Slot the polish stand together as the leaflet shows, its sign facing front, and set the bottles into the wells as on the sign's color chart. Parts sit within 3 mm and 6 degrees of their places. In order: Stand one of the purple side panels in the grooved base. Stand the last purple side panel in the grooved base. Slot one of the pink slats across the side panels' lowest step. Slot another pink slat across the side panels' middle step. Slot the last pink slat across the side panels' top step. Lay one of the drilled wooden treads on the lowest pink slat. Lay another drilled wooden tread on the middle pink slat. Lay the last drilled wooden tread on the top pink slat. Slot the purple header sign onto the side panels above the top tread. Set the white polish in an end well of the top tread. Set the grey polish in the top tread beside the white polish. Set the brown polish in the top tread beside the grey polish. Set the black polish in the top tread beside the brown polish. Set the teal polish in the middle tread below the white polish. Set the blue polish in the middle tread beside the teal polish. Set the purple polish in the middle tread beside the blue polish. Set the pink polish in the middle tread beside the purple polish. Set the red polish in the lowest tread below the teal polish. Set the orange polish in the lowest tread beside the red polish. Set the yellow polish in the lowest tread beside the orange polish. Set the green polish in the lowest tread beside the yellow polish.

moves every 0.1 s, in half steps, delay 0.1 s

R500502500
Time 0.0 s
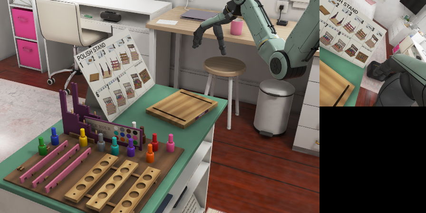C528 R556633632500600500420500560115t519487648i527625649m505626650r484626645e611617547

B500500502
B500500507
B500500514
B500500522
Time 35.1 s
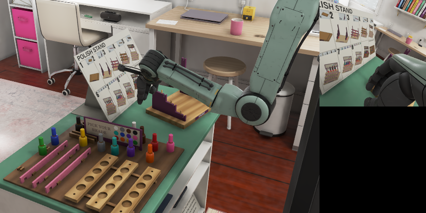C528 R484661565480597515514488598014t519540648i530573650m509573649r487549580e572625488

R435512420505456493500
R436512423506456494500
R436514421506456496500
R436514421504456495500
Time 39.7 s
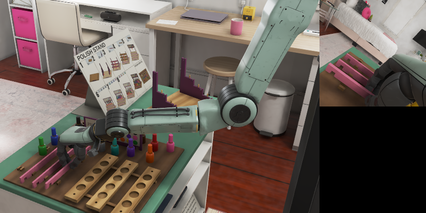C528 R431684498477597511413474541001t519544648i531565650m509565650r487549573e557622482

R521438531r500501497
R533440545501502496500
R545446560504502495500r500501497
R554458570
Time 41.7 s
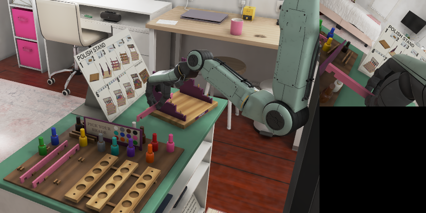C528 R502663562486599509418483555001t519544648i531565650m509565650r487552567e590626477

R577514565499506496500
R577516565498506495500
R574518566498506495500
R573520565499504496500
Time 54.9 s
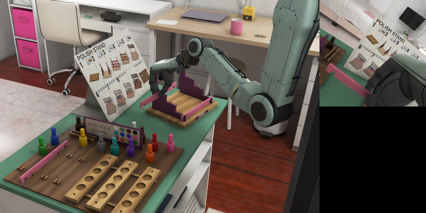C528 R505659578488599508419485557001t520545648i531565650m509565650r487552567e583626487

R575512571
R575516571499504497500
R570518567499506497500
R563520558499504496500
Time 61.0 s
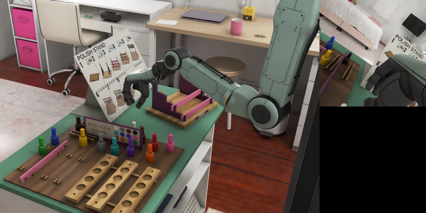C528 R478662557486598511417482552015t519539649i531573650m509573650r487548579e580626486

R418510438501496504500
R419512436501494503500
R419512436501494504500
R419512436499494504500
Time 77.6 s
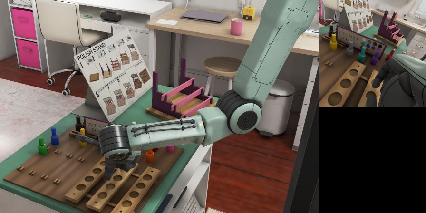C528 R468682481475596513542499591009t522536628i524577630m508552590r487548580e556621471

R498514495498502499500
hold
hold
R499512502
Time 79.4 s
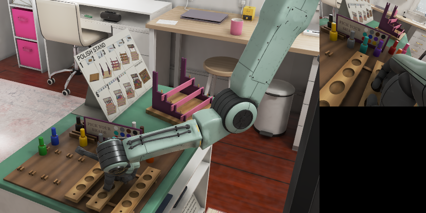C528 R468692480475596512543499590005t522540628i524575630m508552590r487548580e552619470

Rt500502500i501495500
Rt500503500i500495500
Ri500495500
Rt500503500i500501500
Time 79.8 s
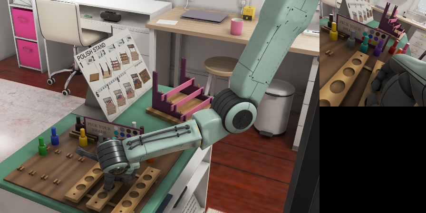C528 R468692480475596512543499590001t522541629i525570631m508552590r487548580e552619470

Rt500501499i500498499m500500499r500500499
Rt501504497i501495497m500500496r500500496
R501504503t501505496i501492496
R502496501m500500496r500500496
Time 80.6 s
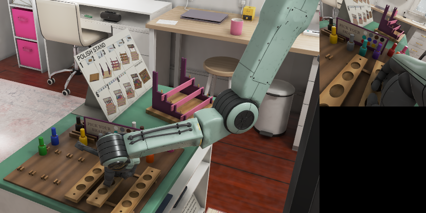C528 R468687480475596512543500590000t522541629i524569631m508553583r487548574e553620470

R520454533504502499500i501496498m500500496r500501497
R532456549504504499500t501505498i501495497m500500496r500501497
R540458561506504500500t501506497m500501497r500501497
R547464571506504500500t501507497i501494496
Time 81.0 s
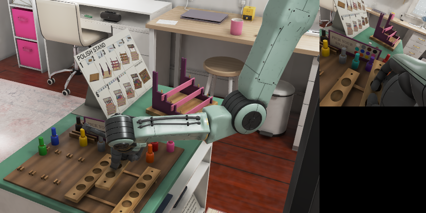C528 R474676489475596514545498589000t522541629i525569631m508553578r487550570e560622474

R552472577507506498500i501493496m500501499r500501498
R552480582504506499500r500502499
R551486584504506499500t501508497i501492496
R553492584504506499500
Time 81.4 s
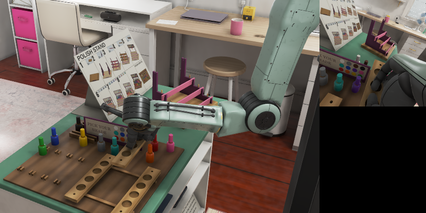C528 R487669509476595518548495587001t522541629i525569631m508554576r487552567e574625480

R555496585502506501500
R553502586500506500500
R553504586500508500500
R553506586502508501500
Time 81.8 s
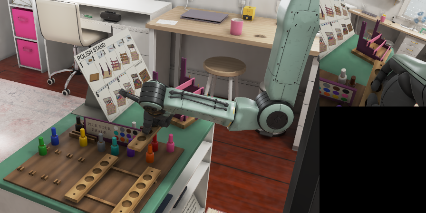C528 R499668528477596518552496585001t522542629i524569631m508554576r487552568e585626482

R553508586501506503500
R553508586499506502500
R552506588502506501500
R550508587502506501500
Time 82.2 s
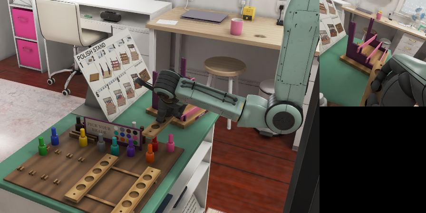C528 R509669545477596518555498583001t522542629i524569631m508554576r487552568e590626481

R550508587502506501500
R550506587502506501500
R550506587500506500500
R550506587502506501500
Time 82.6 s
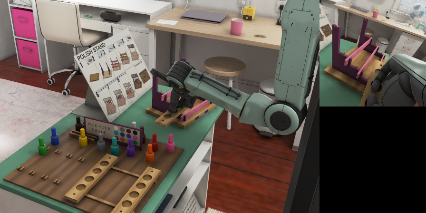C528 R522670567477596518559499581001t522542629i524569631m508554576r487552568e590626479

R549506589502506501500
R550508587500506500500
R547508584500506500500
R541510576502506501500
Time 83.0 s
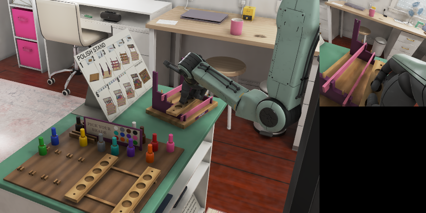C528 R533672586477596517562501578001t522542629i524569631m508554576r487552568e585626483

R536510566502504501500
R530512553500504500500
R522514541500504500500
R514516528
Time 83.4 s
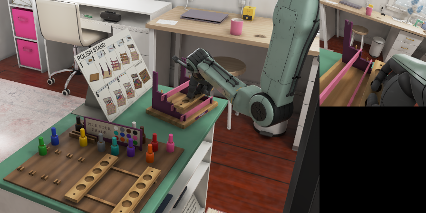C528 R540674598476596517564502577001t522542629i524569631m508554576r487552568e582626489

R509514518
R504510508
hold
R500502500
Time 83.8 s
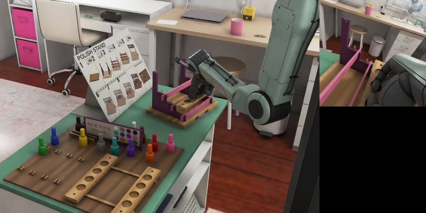C528 R542676601477596518564502577001t522542629i524569631m508554576r487552568e582626490

hold
R498504499
R496506501500504500500
R496510501500506500500
R496512501500504500500
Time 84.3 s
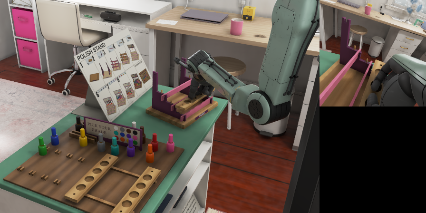C528 R541676601477596518565501576001t522542629i524569631m508554576r487552568e581626490

R497514501
R499514502500502500500
R500512500
R500512500
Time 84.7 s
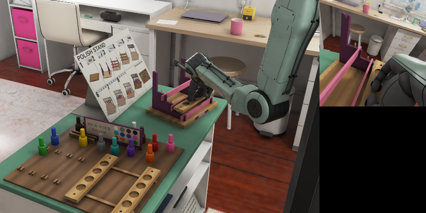C528 R541679601477596519567501574001t522542629i524569631m508554576r487552568e581626491

R500514500
R500514500
R500514500
R500514500
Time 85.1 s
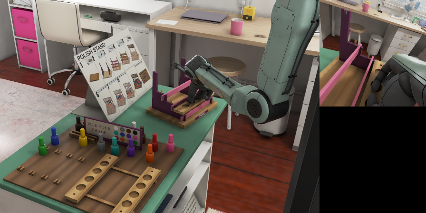C528 R541682601477596519567501574001t522542629i524569631m508554576r487552568e581625491

R500514500
R500510500
hold
hold
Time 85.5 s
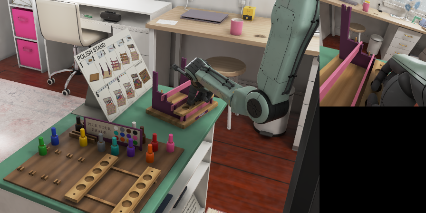C528 R541684601477595519567501574001t522542629i524569631m508554576r487552568e580625491

R500506500t501504498i501496498
Rt500501500i500499500
Rt500499500i500501500
hold
Rt500498500i500502500
Rt500498500i500503500
Rt500495500i499507500m500500501r500500501
R500504500499500502500t500497500i498509500m500499506r500498505
Rm500500507r500499506
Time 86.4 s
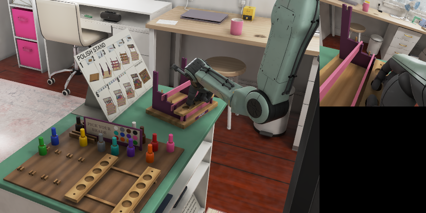C528 R540684601477595519567501574007t522537629i524573630m508553578r487552569e581626491

Ri499507501m500500507r500499506
R502498501i499505501m500500507r500499506
R502484501m500499506r500498505
R500470500t501499500i500499500r500498504
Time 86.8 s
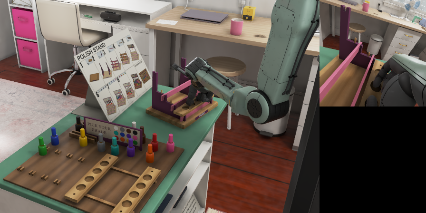C528 R541682601477595519567502574011t522537629i523581631m508553587r487549577e581626491

R497464497i501497500
R489466488i500496500m500500501
R483472477500498500500r500500501
R470474464500496500500i500499500
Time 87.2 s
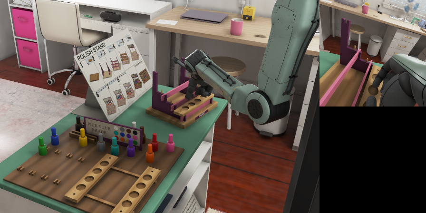C528 R539675599477595519567502574010t522536629i523577631m508552589r487548579e581626490

R458474449501496498500
R450476436499494497500
R443480427498494499500
R438482423497494501500
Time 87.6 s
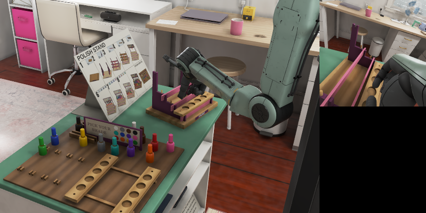C528 R528668585477596519564500577010t522536629i523577631m508552589r487548580e583626485

R435484420497494501500
R436488421498492499500
R435492420498492499500
R435496420497494501500
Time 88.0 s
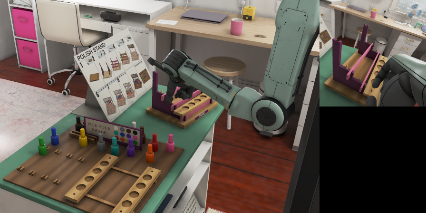C528 R516665569477596518561500579010t522536629i523577631m508552589r487548580e583626484

R433498419497494501500
R435500420498492499500
R433502418498492499500
R435506418497492501500
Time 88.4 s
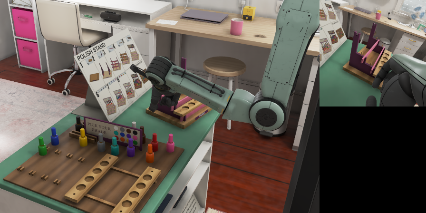C528 R501664551476596517557500582010t522536629i523577631m508552589r487548580e580626484

R435506420497492501500
R435508420498494499500
R433510419496494499500
R433512419496492499500
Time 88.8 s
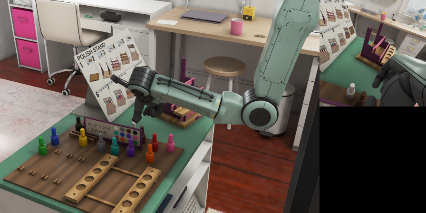C528 R485665531476596516553500585010t522536629i523577631m508552589r487548580e570625483

R435516420497492501500
R435520420497494501500
R435522418498494499500
R436526421498492499500
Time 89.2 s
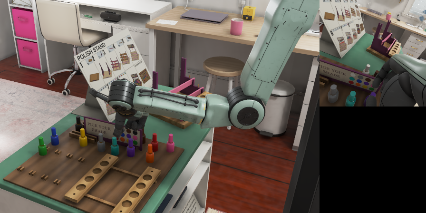C528 R472668515475596515550500587010t522536629i523577631m508552589r487548580e562623481

R438530423498492499500
R439534426497494501500
R444536430497494501500
R455538442
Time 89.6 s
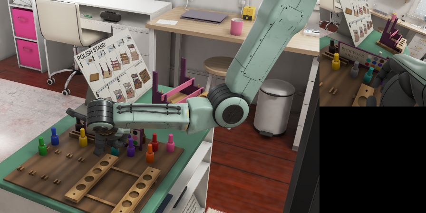C528 R458675498475596513545499589010t522536629i523577631m508552589r487548580e549619476

R463538455498496499500
R474534470
R486530480
R493524489497498501500
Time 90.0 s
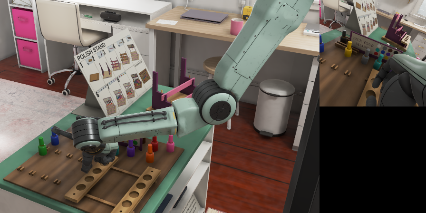C528 R451683489476596513544499590010t522536629i523577631m508552589r487548580e537613470

hold
hold
hold
R499502502
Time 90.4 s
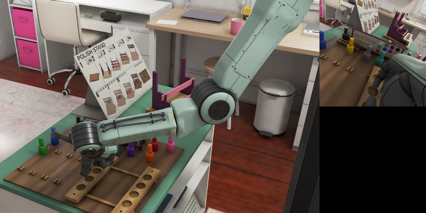C528 R451684488475596512543500590010t522536629i523577631m508552589r487548580e537613470

hold
hold
R497502501
hold
hold
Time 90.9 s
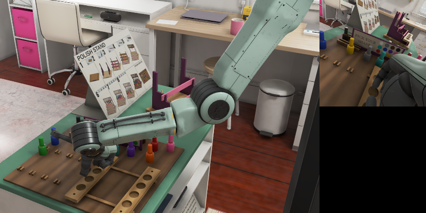C528 R450684488475596512543500590010t522536629i523577631m508552589r487548580e537613470

hold
R501514498
R501526498
R500532500
R499530502
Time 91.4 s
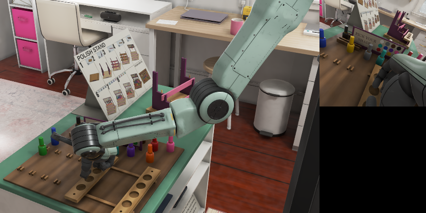C528 R450687488475596512543500590010t522536629i523577631m508552589r487548580e536612470

R500526500
R500518500
R500510500
R501508498
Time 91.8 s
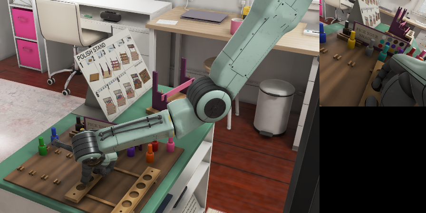C528 R450692488475596512543500590010t523536629i523577631m508552589r487548580e534611470

hold
Rt499501500i500498500
Rt499504500i500495500
hold
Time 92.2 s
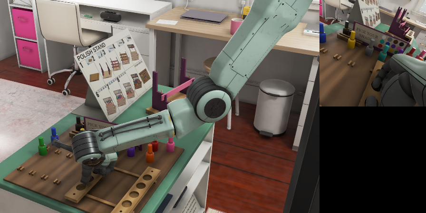C528 R450692488475596512543500590009t522536629i524577631m508552589r487548580e534611470

Ri500495500
Ri501494500
hold
Rt501501500i501494500
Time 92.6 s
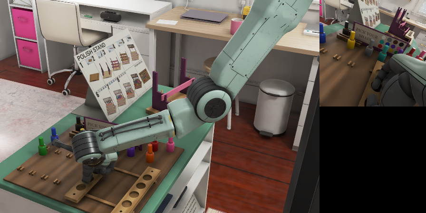C528 R451691489475596512543500590004t522540629i524574631m508552589r487548580e534611470

R498508499t500503500i500495500
Ri500500499
Rt500499499i500499499
Rt501502498i501496498m500500499r500500499
Rt501504497i501493497m500500496r500500496
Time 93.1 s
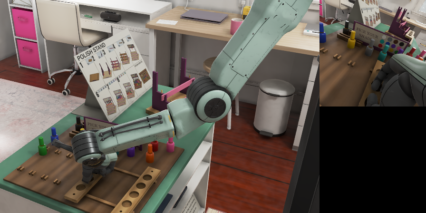C528 R450692488475596512543500590001t522541629i524570631m508552589r487548580e534611470

R500506500t501507497i502492496
R500498500m500500496r500500496
R500484500i501492496m500500496r500500497
R499466502m500500496r500500497
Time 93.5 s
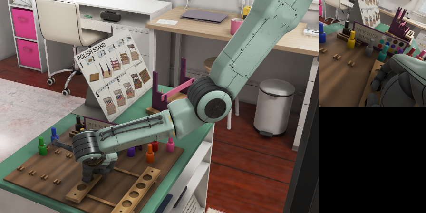C528 R451691488475596512543500590000t522541628i525569631m508552585r487548575e535611470

R502452505t500504498i500494497m500500496r500500497
R509440516502500501500i501495497m500500496r500501497
R518434527504502499500t501505498m500500496r500501497
R532440547505504498500i501494497m500500497r500501497
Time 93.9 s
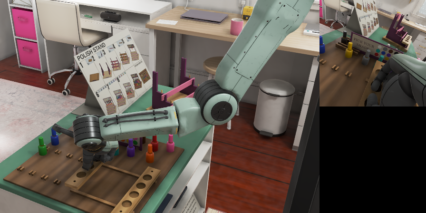C528 R452679491475596512543500590001t522541628i524569631m508553579r487549571e539614471

R543448564505504498500t501506497i501493496m500501497r500501497
R550460575504506499500t501507497
R555472580504506499500r500502499
R558484584504506499500
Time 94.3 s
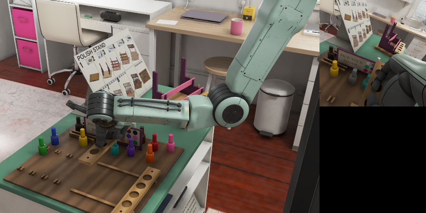C528 R462667505476596516546497589001t522541628i524569631m508554576r487550568e549619476

R557490585
R557494585502506501500
R557498585500508500500
R557502585500506500500
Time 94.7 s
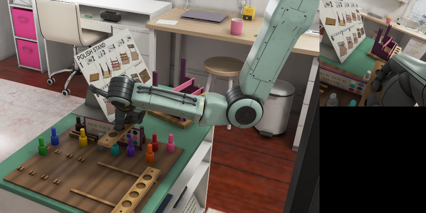C528 R475665524477596517550497587001t522541628i524569631m508554576r487552568e561623482

R557502585502506501500
R559504586502506501500
R558504588499506502500
R558504588499506502500
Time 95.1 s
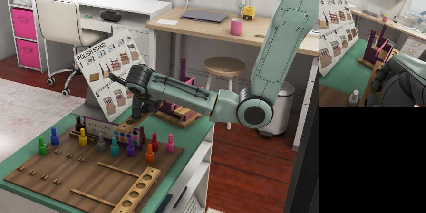C528 R489665546476596516553499584001t522541628i524569631m508554576r487552568e572625486

R559504586502506501500
R557502585502506501500
R557502585502506501500
R557502585502506501500
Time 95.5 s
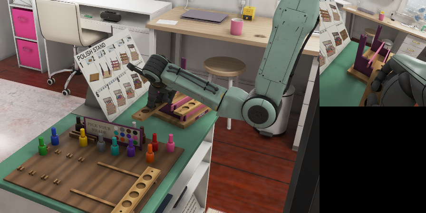C528 R501665563476596516556500583001t522541628i524569631m508554576r487552568e576625487

R557502585502506501500
R556502587500508500500
R556502587500508500500
R557502585502506501500
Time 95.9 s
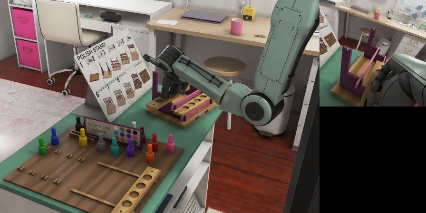C528 R514665582476596517560501580001t522541628i524569631m508554576r487552568e577625489

R556504583502506501500
R550504577
R543506566502504501500
R534508554502506501500
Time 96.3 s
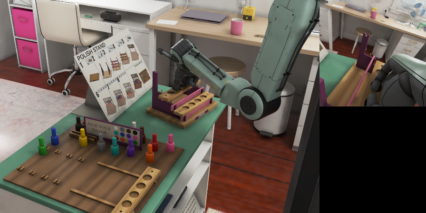C528 R526666600476596517563502578001t522541628i524569631m508554576r487552568e576625495

R527510543
R518514527501502498500
R511514517
R504510508
